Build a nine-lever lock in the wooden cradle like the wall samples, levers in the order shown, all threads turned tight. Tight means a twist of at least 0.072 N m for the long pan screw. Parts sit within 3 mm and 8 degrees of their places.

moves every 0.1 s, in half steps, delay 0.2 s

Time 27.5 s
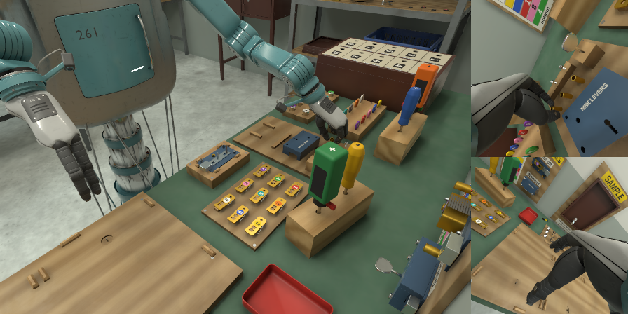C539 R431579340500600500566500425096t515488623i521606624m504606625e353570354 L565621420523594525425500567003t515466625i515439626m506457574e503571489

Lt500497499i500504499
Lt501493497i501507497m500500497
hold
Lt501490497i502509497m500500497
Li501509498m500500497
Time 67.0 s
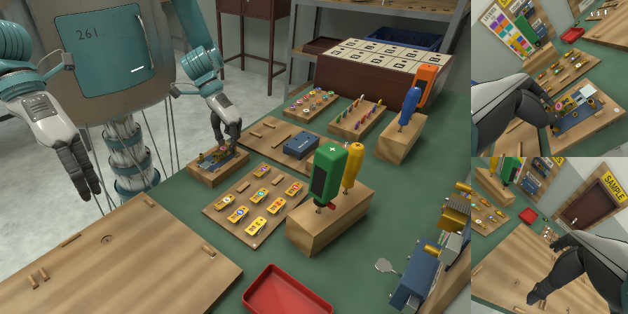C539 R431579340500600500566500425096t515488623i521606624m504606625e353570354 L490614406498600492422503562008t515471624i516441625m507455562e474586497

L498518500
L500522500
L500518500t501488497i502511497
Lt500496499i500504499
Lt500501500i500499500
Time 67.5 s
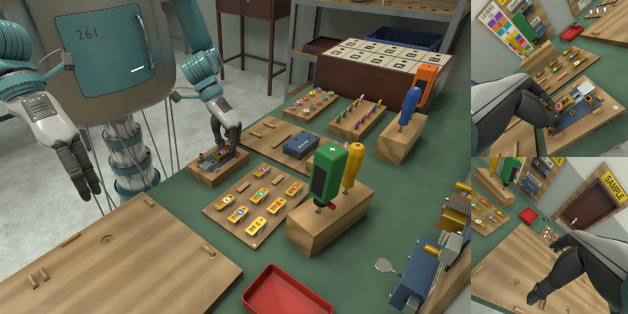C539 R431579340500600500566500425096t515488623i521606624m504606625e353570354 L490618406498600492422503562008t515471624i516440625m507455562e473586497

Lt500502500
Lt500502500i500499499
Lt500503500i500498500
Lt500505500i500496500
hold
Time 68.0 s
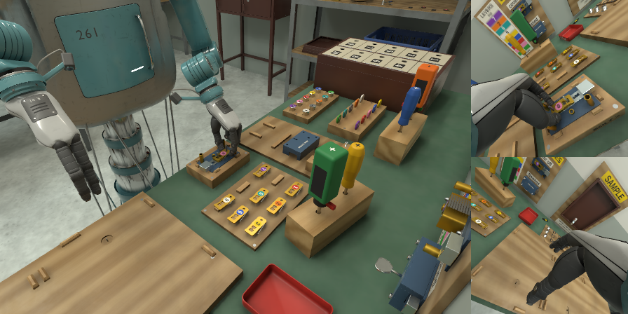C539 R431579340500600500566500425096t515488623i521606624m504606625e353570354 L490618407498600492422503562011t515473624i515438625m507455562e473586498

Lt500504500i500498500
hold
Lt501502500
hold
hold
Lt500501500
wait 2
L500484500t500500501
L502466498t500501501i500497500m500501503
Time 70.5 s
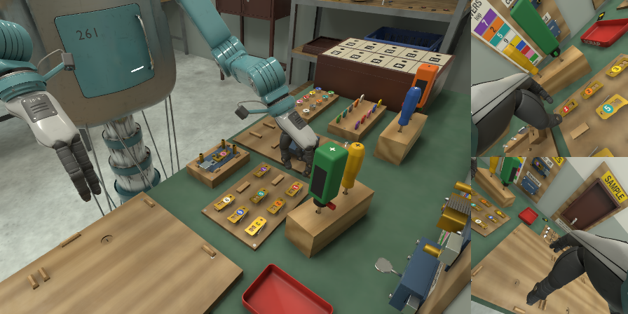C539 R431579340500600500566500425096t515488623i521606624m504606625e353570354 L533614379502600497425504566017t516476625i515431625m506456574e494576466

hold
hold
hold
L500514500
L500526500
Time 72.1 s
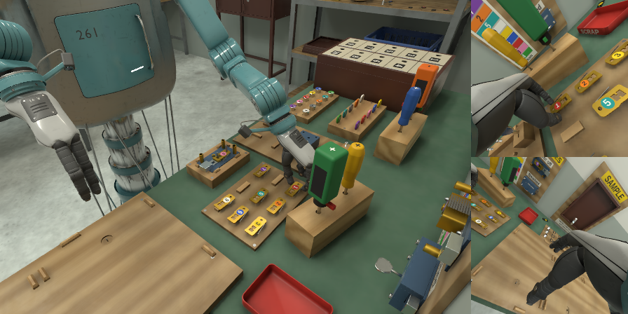C539 R431579340500600500566500425096t515488623i521606624m504606625e353570354 L534624378503600497425504566012t516473625i516435625m507456574e492577465

Lt500497499i500502499
L500504500500500498500t500491497i501507497m500500499
Lt501486495i502512496m500500497
Lt501482494i502515495
Lm500500497
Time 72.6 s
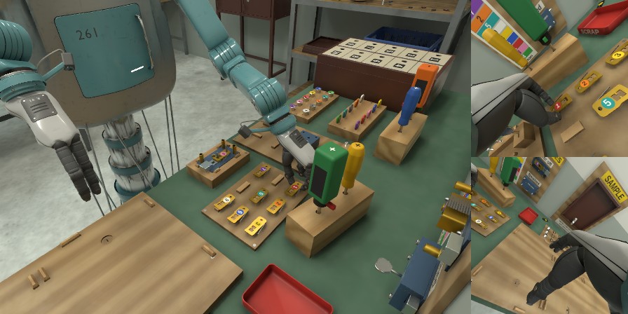C539 R431579340500600500566500425096t515488623i521606624m504606625e353570354 L534624378504600497425505567008t515470625i516438625m507456574e492577465

Lt501485495m500500497
Lm500500497
Lm500500497
hold
Lm500500497
L500494502
L500476502
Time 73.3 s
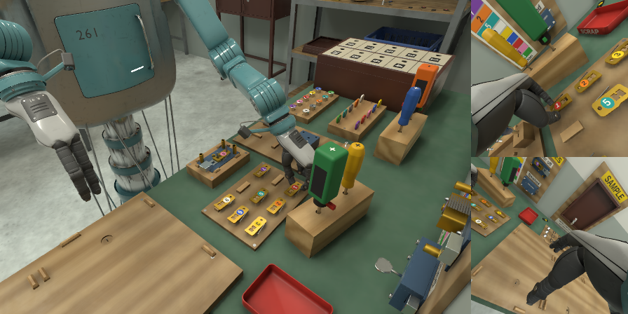C539 R431579340500600500566500425096t515488623i521606624m504606625e353570354 L534624378504600497425505567007t515469624i515438625m507456568e491577465

L491456505498500500500m500500497e512496512
L474438516498498502500
L454438531498498502500
L435450541498498502500
L424468549498496502500
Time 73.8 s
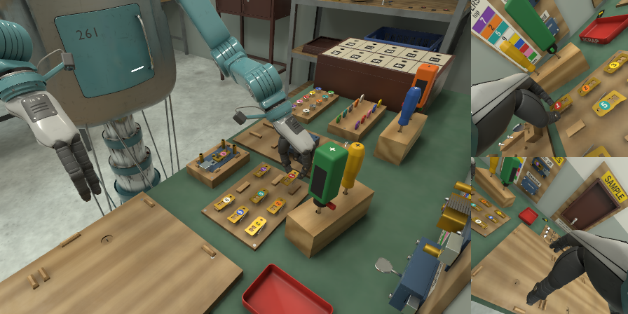C539 R431579340500600500566500425096t515488623i521606624m504606625e353570354 L530614380503600496425505566007t515469624i515438625m507456564e493577468

L416482552499496504500
L415492554499496504500
L415498554499496504500
L417500554498496502500
L418502552498496502500e462514550
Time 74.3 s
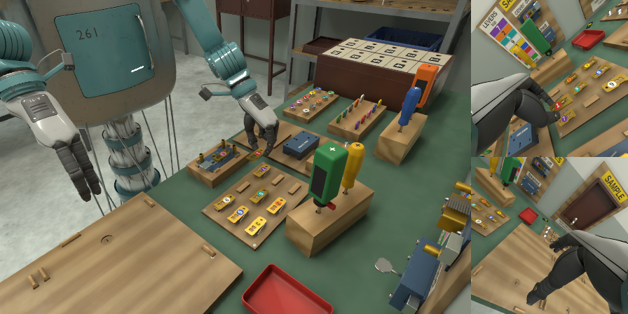C539 R431579340500600500566500425096t515488623i521606624m504606625e353570354 L510608394501600494423505563007t515469624i515438625m507456563e486583481

L428504546
L440506537498498502500
L459510526
L480516513
L494516503502500502500
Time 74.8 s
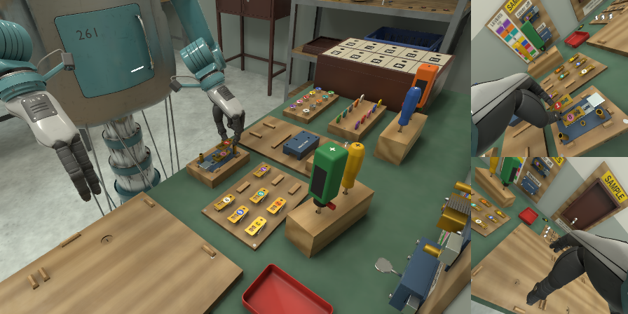C539 R431579340500600500566500425096t515488623i521606624m504606625e353570354 L491609405500600491421505561007t515469624i515438625m507456563e476586493

hold
L500502500
hold
hold
L500506500
L498514500500502498500
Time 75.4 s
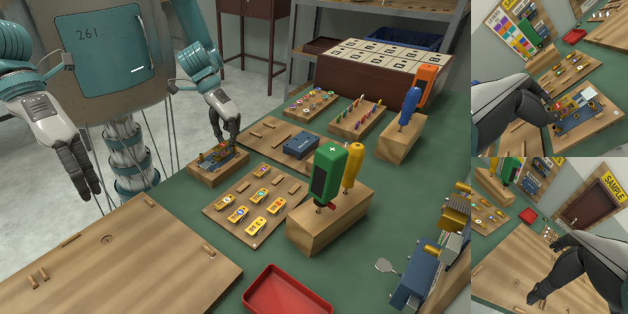C539 R431579340500600500566500425096t515488623i521606624m504606625e353570354 L490611407499600492421504561007t515469624i515438625m507456563e474587495

L498516500
L500514500
hold
hold
hold
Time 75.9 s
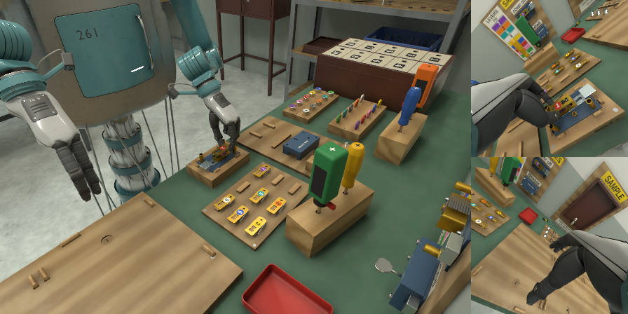C539 R431579340500600500566500425096t515488623i521606624m504606625e353570354 L490614407500600492422505562007t515469624i515438625m507456563e473587497

L500510500
L500518500
L500520500
L500516500t501489497i502512496m500499499
Lt501496499i501504499m500499500
Lt500501500i500499500m500501500
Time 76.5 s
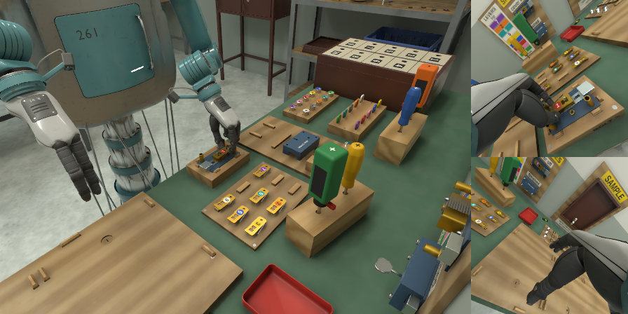C539 R431579340500600500566500425096t515488623i521606624m504606625e353570354 L490617407500600492422504562007t515469624i515438625m507456563e473587497

Lt500501500i500499500m500501501
Lt500502500i500498500
Lt500502500i500498500
Lt500503500i500497500
Lm500500501
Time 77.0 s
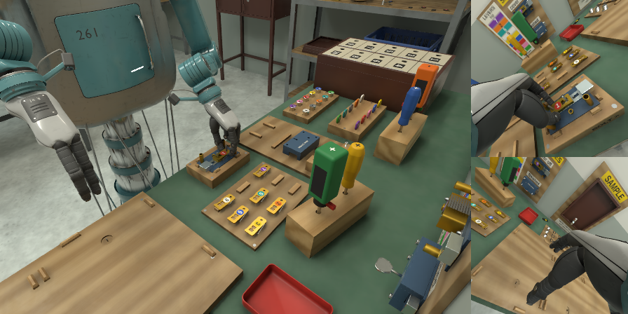C539 R431579340500600500566500425096t515488623i521606624m504606625e353570354 L490618407500600492422505562010t515471624i515436625m507456564e472587498

Li500498500m500500505
Lm500500506
Lt500501500i500499500m499500506
Lm499500502
Lm500500502
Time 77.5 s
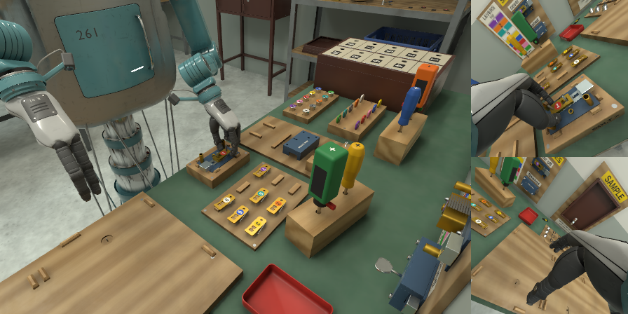C539 R431579340500600500566500425096t515488623i521606624m504606625e353570354 L490618407500600492422505562014t515474624i515433625m507456568e472587498

Lm500500502
hold
Lm500500502
L500492500m500500502
L500476500m500500502
L501464494t500502500i499499500
L504460483
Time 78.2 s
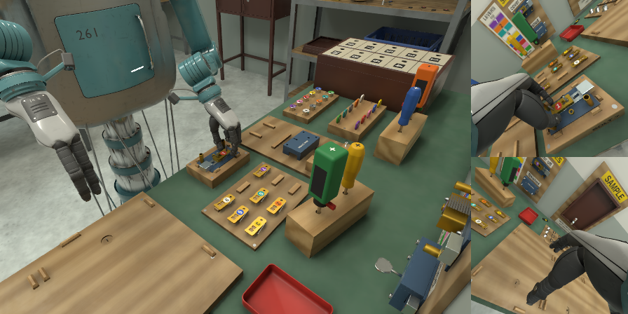C539 R431579340500600500566500425096t515488623i521606624m504606625e353570354 L490617407500600492422505562015t515474624i515432625m506457573e473587498

L509466462i500499500
L515476433502502500500
L520486412504504497500e519494406
L521492402504504497500e535484404
L522498400502504498500e556468407
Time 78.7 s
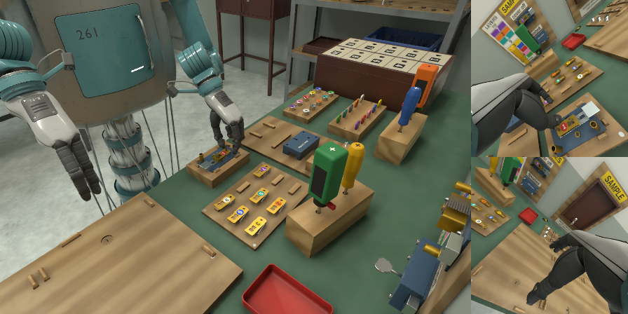C539 R431579340500600500566500425096t515488623i521606624m504606625e353570354 L492609396500600493422504563017t515476624i515431625m506457574e474587487

L524502400502504498500e552462410
L525508402502504498500e526464414
L523514404502504498500e505468417
L517526417e494472430
L514538440500502498500
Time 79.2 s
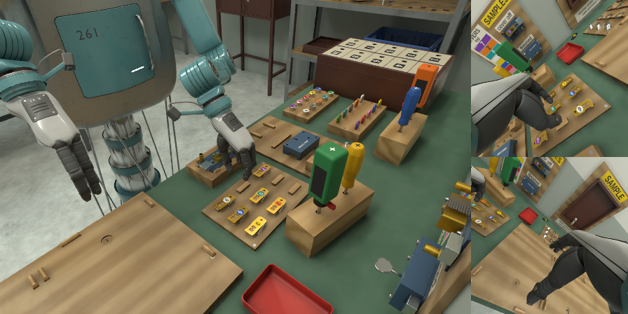C539 R431579340500600500566500425096t515488623i521606624m504606625e353570354 L498609370502600496425504566017t515476624i515431625m506457574e484580462

L509540466500502498500
L502534488
L499524496
hold
hold
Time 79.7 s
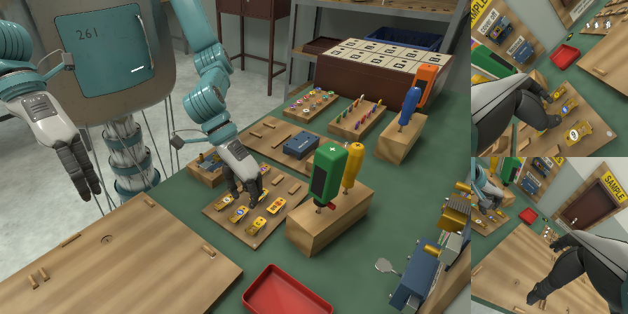C539 R431579340500600500566500425096t515488623i521606624m504606625e353570354 L500618359503600497426504567017t515476624i515431625m506457574e482575450

hold
L500500502
L500502502
L500514500
L500524500
L498528500
L498524500
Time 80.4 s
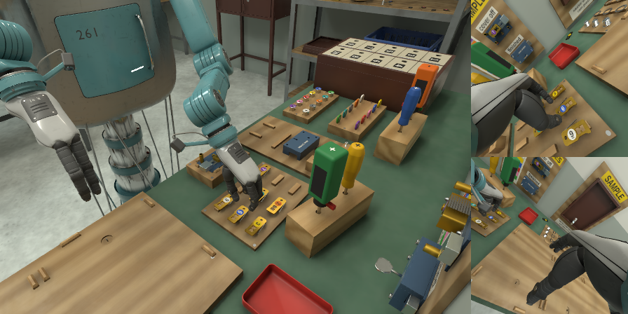C539 R431579340500600500566500425096t515488623i521606624m504606625e353570354 L500619359503600497426504567017t515476624i515431625m506457574e482576451

L500516500
L500506500
hold
Lt501498500i500503500
Lt501496500i500505500
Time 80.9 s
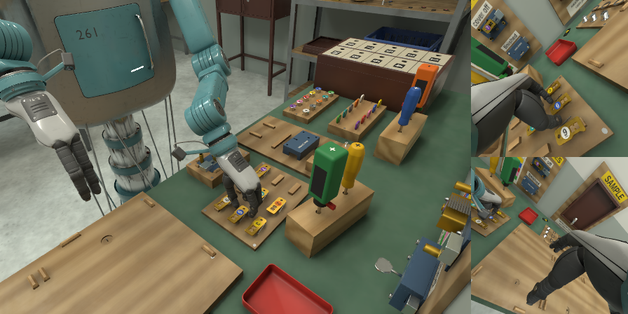C539 R431579340500600500566500425096t515488623i521606624m504606625e353570354 L500624359503600497426504567018t514476624i515431625m506457574e481576451

hold
Lt501496500i500505500
Lt500496500i500505500
Li500505500
Lt500496500i500506500
Lt500498500i500503499
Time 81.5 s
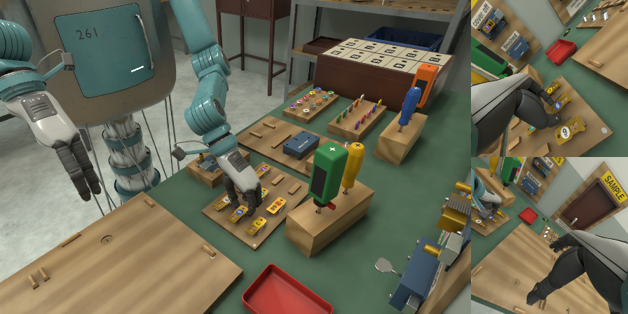C539 R431579340500600500566500425096t515488623i521606624m504606625e353570354 L500624359503600497426504567011t515473624i516437626m506457574e481576451

Lt501492498i501508497m500500498
Lt501486496i502513495m500500497
Lt502483495i503514495
Lt502483495m500500497
Li502514495m500500497
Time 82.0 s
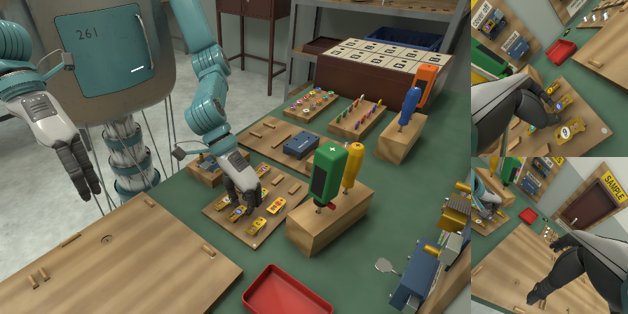C539 R431579340500600500566500425096t515488623i521606624m504606625e353570354 L500624359503600497426504567008t515472624i516441625m506456572e481576451

Lm500500497
Lm500500497
hold
L500492502m500500497
L499474504
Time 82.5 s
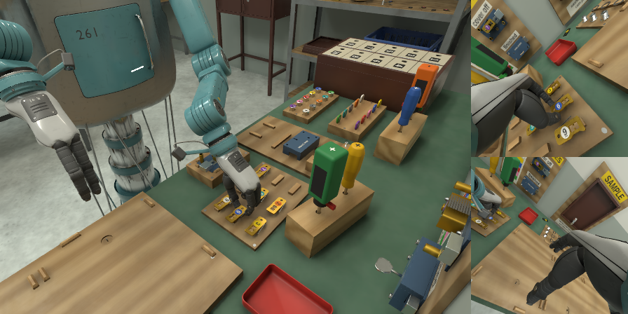C539 R431579340500600500566500425096t515488623i521606624m504606625e353570354 L500624359503600497426504567007t515471624i516441625m507456568e481576451

L495456521498498500500m500500497
L491448548
L484452575498496502500
L480462592496496503500m500499498e521520580
L480474600496496503500e523516590
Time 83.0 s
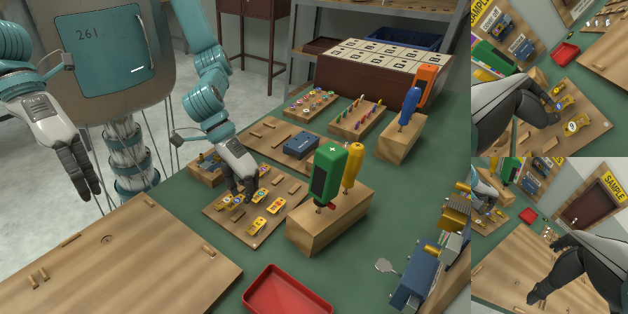C539 R431579340500600500566500425096t515488623i521606624m504606625e353570354 L499616364503600496425505566007t515471624i516441625m507456564e482578455

L478482604499496504500e513516591
L476490602499494504500e503514591
L476494600
L480496590498496502500
L484498577
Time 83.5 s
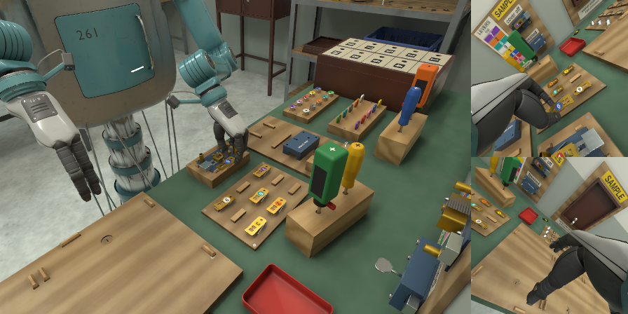C539 R431579340500600500566500425096t515488623i521606624m504606625e353570354 L494610389501600493422505563008t515471624i516441625m507455562e485583478

L489504552500498502500
L494512527
L497514510
hold
hold
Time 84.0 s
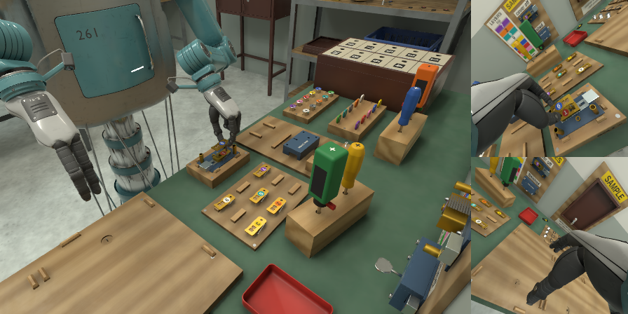C539 R431579340500600500566500425096t515488623i521606624m504606625e353570354 L490610406499600492421505561008t515471624i516441625m507455562e485583495

hold
L502508500500502502500
L502514500499502504500
L502516500498502502500
L502514500
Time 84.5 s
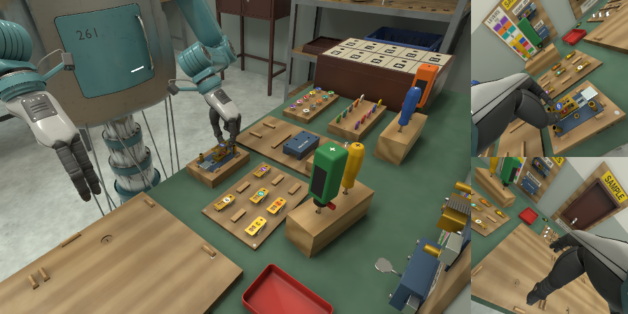C539 R431579340500600500566500425096t515488623i521606624m504606625e353570354 L490612407498600492421504562008t515471624i516441625m507455562e484583496

hold
L500502500
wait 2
L500508500
L500516500
L500516500
